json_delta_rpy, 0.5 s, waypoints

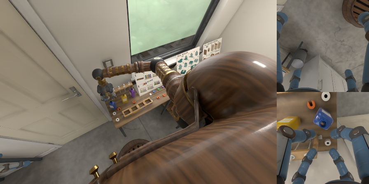R 634 -76 992, 0 1 -100, 83 55 0, 54, tips 0 -37 179, 37 0 179, 0 37 178, -37 0 179. L 366 516 1193, 0 0 -100, 0 -100 0, 195, tips 0 110 179, 110 0 179, 0 -110 179, -110 0 179. Base. Head -35 55. Camera 95 -38 1733, 47 -33 -82, -57 -82 0

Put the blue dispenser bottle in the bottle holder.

{"right": {"position": {"x": -34.2, "y": 9.9, "z": -11.2}, "rotation": {"roll": -0.1, "pitch": 0.0, "yaw": -9.0}, "thumb": {"thumb_x": 0.0, "thumb_y": -0.2, "thumb_z": -0.6}, "index": {"index_x": 0.1, "index_y": 0.0, "index_z": -0.2}, "middle": {"middle_x": 0.0, "middle_y": 0.3, "middle_z": 0.1}, "ring": {"ring_x": -0.1, "ring_y": 0.0, "ring_z": -0.2}}, "left": {"position": {"x": -0.3, "y": 0.0, "z": 0.1}, "rotation": {"roll": 0.1, "pitch": -0.1, "yaw": 0.0}}, "base": {"forward": 0.1, "left": -0.1, "turn_left": 0.0}}
